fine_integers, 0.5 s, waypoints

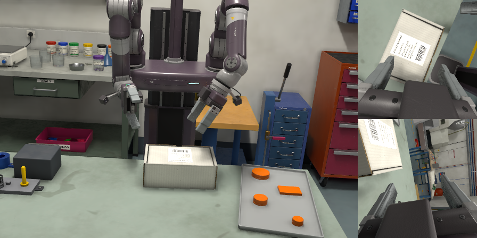R 413 -147 192, 93 27 -24, 25 0 97, 94. L 473 54 185, 9 -51 -86, -98 -19 1, 94. Base. Camera 1756 -102 657, -94 7 -34, 6 100 5
41347,-14677,19208,12772,15849,13137,9361,47299,5393,18468,21074,-17408,5811,9400,0,0,0

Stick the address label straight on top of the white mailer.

41365,-14703,19181,12736,15849,13098,9361,47690,7295,20974,21051,-17441,5733,9400,-3,0,8
